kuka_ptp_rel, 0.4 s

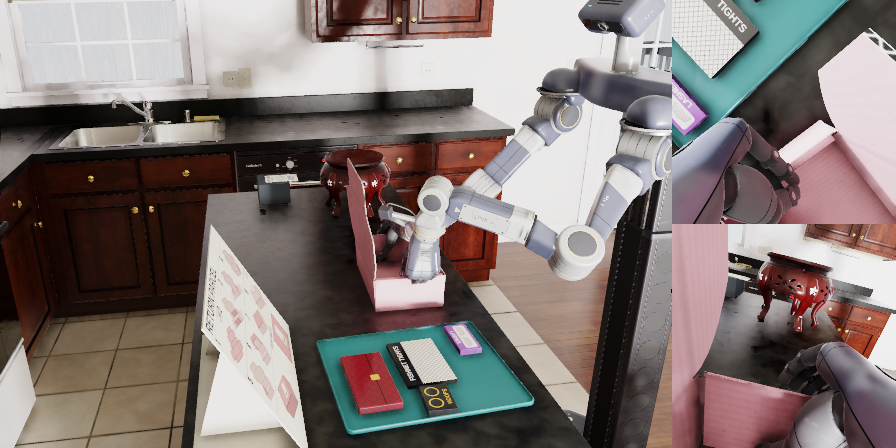R joints -11 49 -49 47 -22 -113 138, 586 -148 41, 41 -37 -83, -16 -93 34, 66, tips 17 3 125, 21 84 125, 4 85 125, -13 82 121, -28 84 109. L joints 30 60 -58 70 59 -93 117, 584 129 95, 7 -77 -64, -8 -64 76, 0, tips 17 -38 123, 21 -49 125, 5 -39 119, -11 -44 118, -28 -53 109. Torso joints 675. Base. Camera 908 1425 750, -11 -92 -37, -99 13 -2

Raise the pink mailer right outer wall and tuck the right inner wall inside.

R: PTP_REL {A1 -0.89, A2 -0.24, A3 0.44, A4 -2.46, A5 0.21, A6 1.72, A7 1.36}
R: GRIP(45.9)
R: SET_thumb({thumb_x 0.0, thumb_y 2.3, thumb_z -0.2})
R: SET_index({index_x 0.0, index_y -3.3, index_z 0.0})
R: SET_middle({middle_x 0.0, middle_y -2.3, middle_z 0.1})
R: SET_ring({ring_x 0.0, ring_y -2.0, ring_z 0.0})
R: SET_little({little_x -0.6, little_y -2.2, little_z 0.1})
L: PTP_REL {A1 -0.18, A2 0.12, A3 0.03, A4 -0.38, A5 0.06, A6 0.08, A7 -0.12}
